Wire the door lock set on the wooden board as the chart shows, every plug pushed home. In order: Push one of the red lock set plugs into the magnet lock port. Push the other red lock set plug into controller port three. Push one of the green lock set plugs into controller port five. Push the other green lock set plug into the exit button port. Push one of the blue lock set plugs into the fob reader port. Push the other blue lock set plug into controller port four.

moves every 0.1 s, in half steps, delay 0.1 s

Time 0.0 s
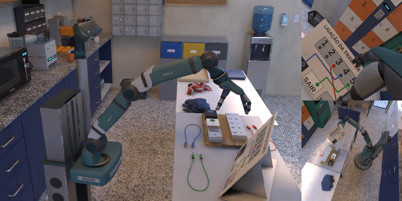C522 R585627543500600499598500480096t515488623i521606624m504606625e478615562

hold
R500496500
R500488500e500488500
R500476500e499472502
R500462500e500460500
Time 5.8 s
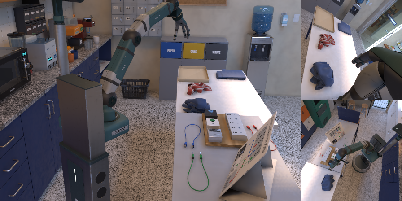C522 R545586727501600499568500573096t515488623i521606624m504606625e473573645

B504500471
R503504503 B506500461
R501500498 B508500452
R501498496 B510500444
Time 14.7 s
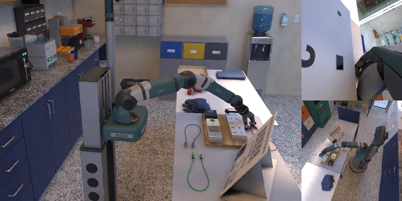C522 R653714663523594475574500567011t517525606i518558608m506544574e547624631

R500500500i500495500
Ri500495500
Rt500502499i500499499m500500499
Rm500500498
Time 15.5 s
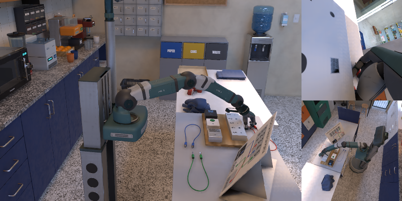C522 R653714663518596478579499561006t517528606i519554607m506544571e547625630

R502502494521530513500
R504504493519530511500t501500501
R504504490521532510500
R502504491522532508500
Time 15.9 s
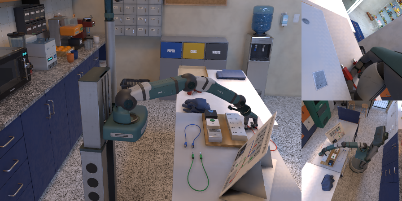C522 R653714662506599489590499543006t517528606i519553607m506544571e548628629

R502504491522532508500t500501499
R502504491520532507500i500499500
R502504491522530506500t500501500
R502502491521530503500
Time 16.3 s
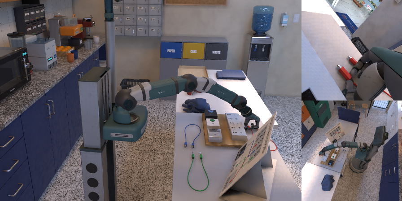C522 R654715661499600505598500520005t518529606i519552607m506544571e548628628

R501502493523530501500
R502502494523532501500
R502502494524530500500t500501500
R502502494525530498500
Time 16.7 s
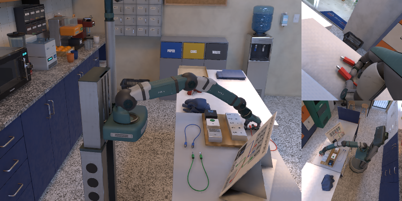C522 R654715661501598521600500498004t518529606i519553607m506544571e548626627

R501502493525530496500
R502502494525528496500
R502502494527528494500
R502502491528526492500i500499500
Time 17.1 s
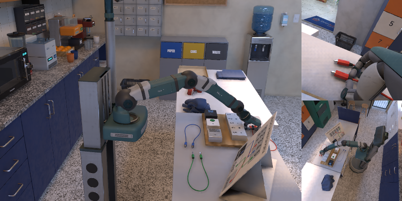C522 R655715660509592538597500477003t518530606i519552607m506544571e548623625

R502502491526524491500
R502502491525522490500
R502504491522518490500t500501500
R502504494517514493500
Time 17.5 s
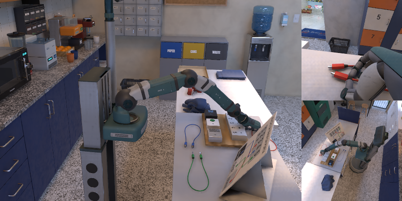C522 R656714659523582552592500460003t518530606i519552608m506544570e547621624

R501502498510508495500
Ri500498500
R500502500500500500500
hold
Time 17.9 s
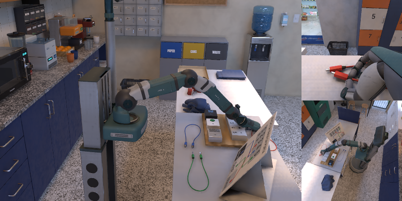C522 R656714659528578556590500456002t518531606i519552608m506544570e547620624

hold
Rt499501500
Rt499499500i499504500m500500501
Rt499496501i498512500m500500502
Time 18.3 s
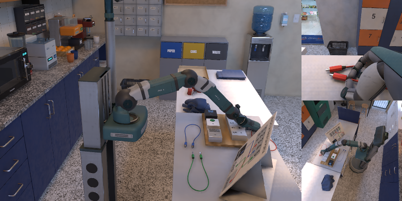C522 R656714659528578556590500456002t518531606i519551608m506544570e547621624

Rt499495501i498517500
Rt499495501i498515500m500500502
Rt499496500i499511500m500500502
Rt499496500i499507500
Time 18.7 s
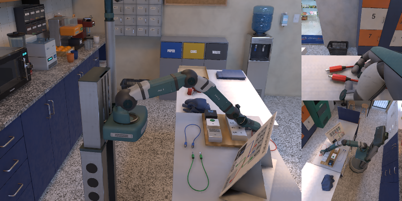C522 R656714659528578556590500456014t518527606i517567607m506544573e547620624

hold
R500500500t499499501
R500484500t499501500i500499500m500500499
R500466500i500498500m500500498
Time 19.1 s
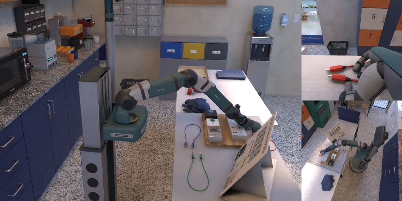C522 R656714659527579556590500456019t518524606i517572607m506544574e547620624

R500456500i500497500m500500497
R500458500t500501500
R500476500t500500501i500500501m500500502
R500490500t500501500i500500501m500500501
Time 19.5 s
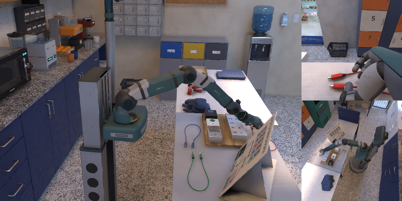C522 R656706659528578556590500456016t517526606i517569607m506544571e546615624

Rt501500500i500499500m500500502
Rm500500499
R500502503t500499500i500499500m500500502
R502512513496496502500
R503522524492492503500
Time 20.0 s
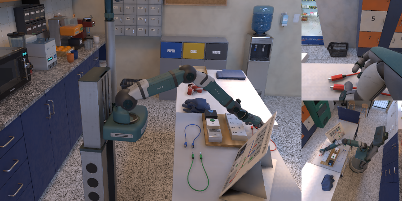C522 R656706659527579556590500456016t517526606i517569607m506543573e545614624

R503528527492490503500
R503528521
R502526510497496500500
R500522503
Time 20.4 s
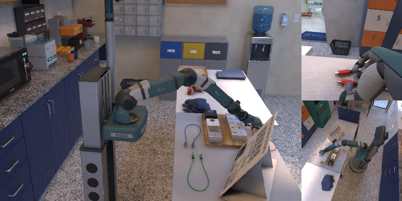C522 R656710663523582553592500461016t517525606i517569608m506543575e547620626

R500514500
R500506500
hold
Rt501505500i501495500
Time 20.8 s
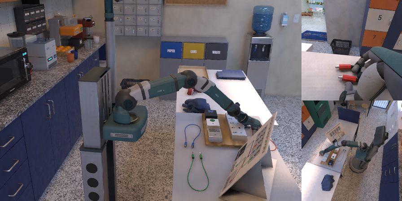C522 R657714664522582553592499462016t517525606i517568608m506543575e547622626

hold
hold
Rt500502500i500495500
Ri500495500
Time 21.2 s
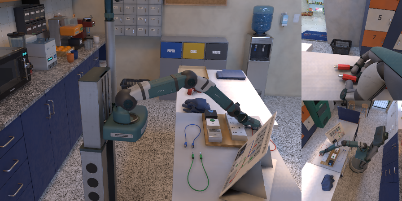C522 R657714664522582553592499462010t518530606i518564608m506543575e547622626

R499500502t500502500i500495500
Rt500503500i501495500
Rt500504500i501495500
Rt500504500i501495500
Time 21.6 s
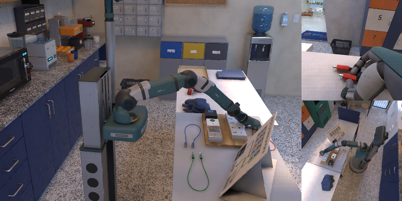C522 R656714664522582553592499462005t518532606i518559608m506543575e547622626

Rt500500499i500499499
R500502500t500501499i500498499m500500498
R500502500503502500500m500500497
R500502500507504498500m500500497
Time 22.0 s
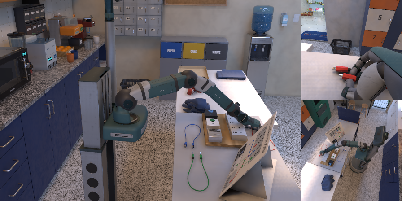C522 R656714664522582553592499462003t517532606i519557608m506544574e547622626

R500504500507506498500m500500498
R500506500507504498500
hold
hold
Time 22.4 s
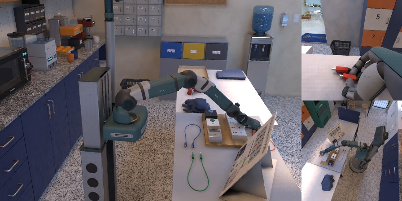C522 R657714664525579555591499459002t518533607i519557608m507544571e547622626

Rt500503498i500496498
Rt501509495i502491495m500500499
R498496499t502516492i503485491m500500497
R498486499500500500500t502519489i504482488
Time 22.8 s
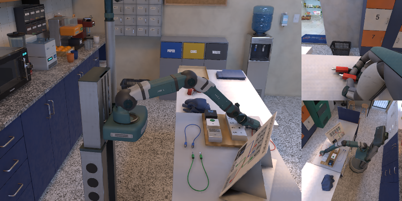C522 R657714664526579556591499459002t518534606i519557608m507544571e547622626

R500474500497498497500t502518490i503483489m500500497
R497464500493494496500t501514492i502486492m500500497
R494452498486488495500t501510495i502490495m500500497
R491436498480484493500t500509495i501491495m500500497
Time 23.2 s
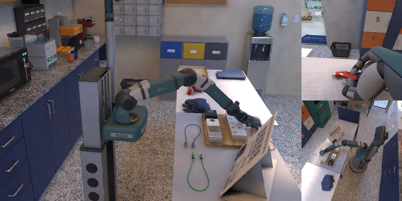C522 R656710664526580554592497461001t518534606i519556608m507544567e546619626

R488426495477480490500m500500497
R490418494474478490500m500501498
R488418492472478489500
R484422491472478489500t501510494i502490494
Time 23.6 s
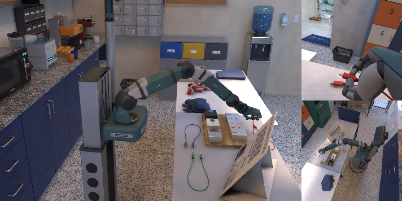C522 R654695662524586544596486475001t518534606i519556608m507544563e542607625

R478432486472478489500
R473440482472478489500
R467450479471480491500
R463458476471480491500t500510495
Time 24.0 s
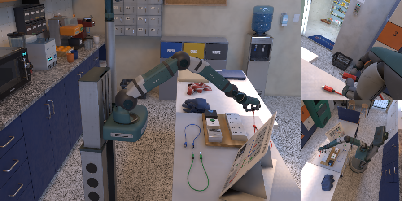C522 R651682659526591531597475492001t518534606i519556608m507545563e535595623

R456468472470480489500
R451476468471480488500t501512494i503488493
R445484465470480489500
R442492463470482489500
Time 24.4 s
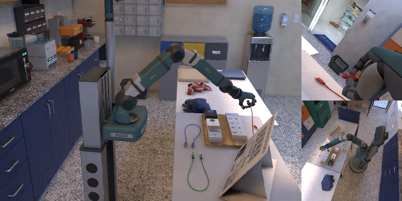C522 R641674652531594514593467514001t518534606i519556608m507545563e527585620

R438496462470482489500t501514492i503486492
R436498460468482491500t501516491i503485490
R436500457468482491500t502518490i504483489
R436500457468484491500t502520488i504482487
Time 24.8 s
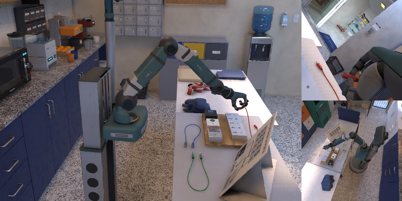C522 R629672644538592497587465534001t518534606i519556608m507545563e519577617

R436500457468484491500
R436500457468484491500
R436500457468484491500
R436502457467484489500
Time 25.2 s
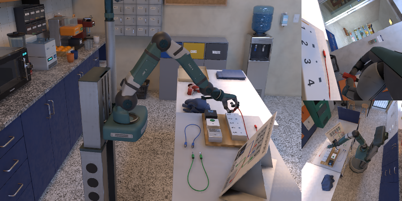C522 R615672634547587482579468552001t518534606i519556608m507545563e510571614

R438504456467486489500
R439508457468486491500
R445512463470488492500
R451518465471488493500
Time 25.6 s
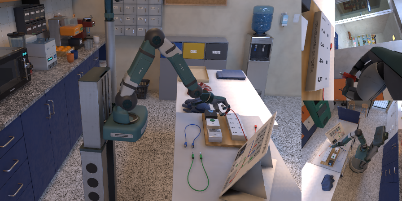C522 R602672625556576468570477567001t518534606i519556608m507545563e502566611

R460524470474490493500t501518489i504483488
R469530475478492494500t500514492i503486491m500501499
R478536483483492495500t500510495i502490494m500501498
R486542488484494497500t500509495m500500499
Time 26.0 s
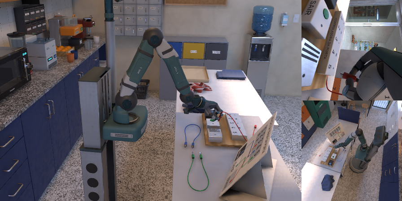C522 R594677619563566459564487576001t518534606i519556608m507545563e501566610

R491544492489494498500
R494546495490496499500i502491495m500500501
R495544496491496498500
R495540496491496498500
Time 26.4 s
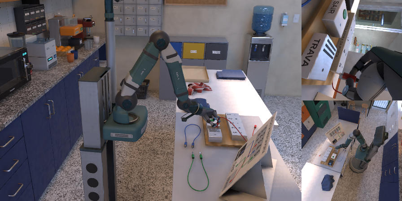C522 R592686617566561456560493579002t518534607i519556608m507545562e510570611

R496526499
hold
hold
hold
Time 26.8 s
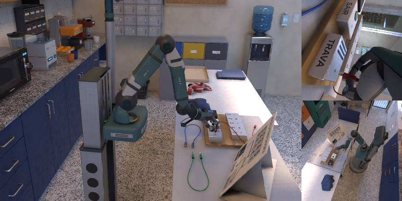C522 R591691617567559455559495581002t518534607i519556608m507545562e515574612

R499502502498498490500
R497506503496496483500
R499508504496496480500t500510495i501490494
R499508504496496480500t500509495
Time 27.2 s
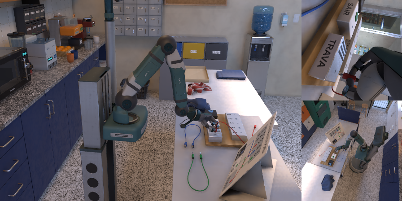C522 R591691617571554455557493582002t518534607i519556608m507545562e518576613

R497510503
R499510502497498495500
R500510500
R500510500
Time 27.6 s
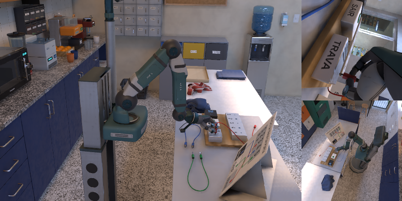C522 R591693618576547455555490583002t517534607i519556608m507545562e523580614

R500506500
Rt501511494i503489493
Rt501513493i503487492
Rt501515491i503485490
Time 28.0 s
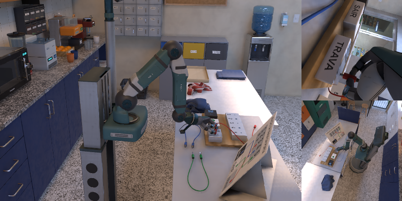C522 R591694618577546455554490583002t517534607i518556608m507545562e525582614

R501504498t502518489i504483488
R501506498502502501500t502520488i504482487
R501510498503502503500
R501512498
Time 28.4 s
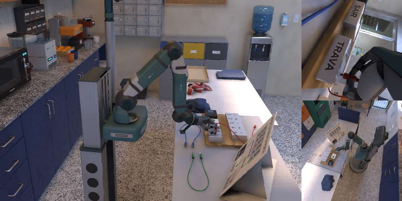C522 R591694618577546455555490583002t517534606i519556608m507545562e525582614

R498514499
R498514499
R498516499
R498518499
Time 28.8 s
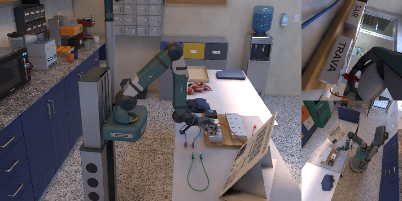C522 R591696618576547456555489583001t515535606i519556608m507545562e526583614

R498518499
R500518497
R498516499
R498516499t507518489
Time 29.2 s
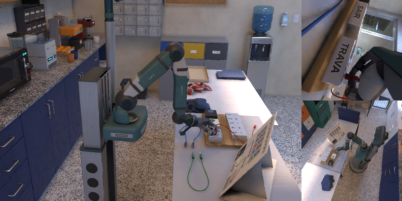C522 R591697618576547456555489583001t513535606i519556608m507545562e527584615

hold
hold
R500506497
R500500500
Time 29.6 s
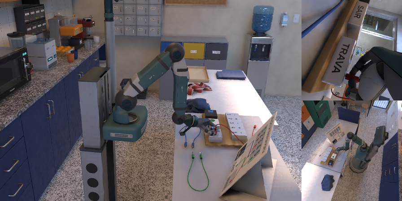C522 R591697618576547456555489583000t513535605i519556608m507545562e528584615

R500500500
Rt505514492i503485491
Rt501505497i501495497
Rt499499500i500501500
Rt499496501i500503500
Rt499494501i499505500
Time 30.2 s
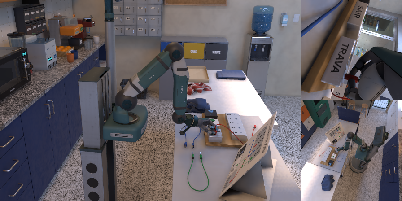C522 R590697618576547456555489583002t514535606i519557608m507545562e527584615

Rt500487500i498515499m500499505
R500500497t502490500i498512499m500499506
Rt503496499i499507499m500500506
Rt503501500i500501500m500500506
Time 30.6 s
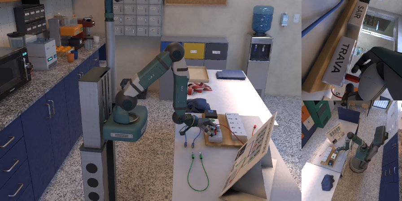C522 R591697618576547456555489583019t513523606i517569608m507544566e527584615

Rm500499505
Rm500499504
Rt501500500
hold
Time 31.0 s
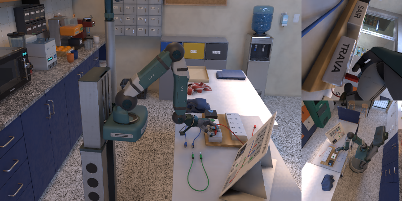C522 R591697618576547455555489583018t516524606i517570608m507544573e527584614

R499498502m500500501
R486484507500498500500t500503499i500497499m499500500
R474468514500496500500t501507498i501493497m500500497
R476450521500494500500t501511497i502490496
R483438525503494500500t500499501i500501501m500500501
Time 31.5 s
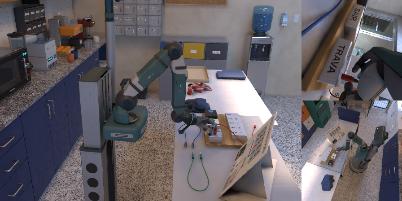C522 R588694619577548457554489584014t517526606i517567607m506544573e524581615

R495430527513498506500
R503430530525504511500
R522448530531508514500m500500501
R540470527533510513500
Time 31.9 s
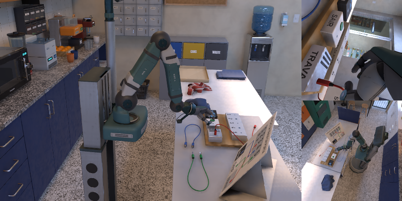C522 R586681625575554462554484583014t517526606i517568607m506543574e507569614

R553486528534512516500
R556490528534514516500
R553494528534514516500
R553498528533514513500
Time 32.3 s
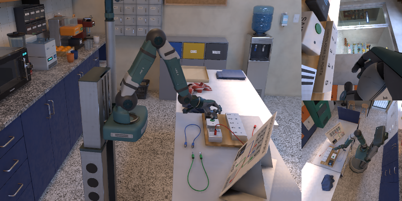C522 R596677631565570471563472572015t517526606i517568608m506543574e504568614

R556502528533514513500
R556502528532516515500
R554502529532516515500
R554504529532516515500
